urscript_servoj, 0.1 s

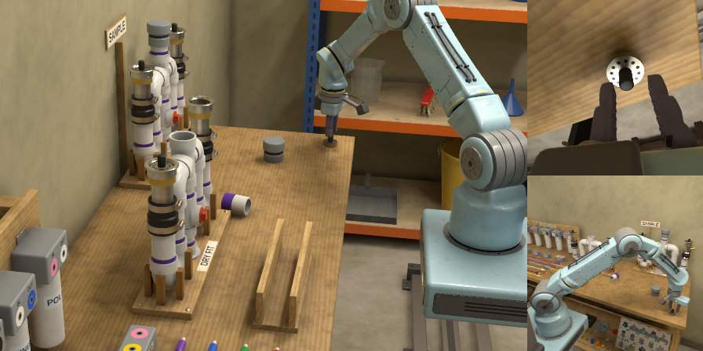R joints 57 51 6 83 -20 53 -49, 415 -484 44, 1 -1 -100, -25 -97 1, 29. Torso joints 445. Base. Camera 317 1651 903, 11 -90 -42, -99 -14 3
servoj([0.9952, 0.8876, 0.0961, 1.4538, -0.3473, 0.9259, -0.8508])
rq_move(152)
set_torso([0.445])
set_base([0.000, 0.000, 0.0000])

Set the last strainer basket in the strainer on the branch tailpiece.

servoj([0.9994, 0.9036, 0.0963, 1.4521, -0.3416, 0.9073, -0.8463])
set_base([0.000, 0.000, 0.0001])
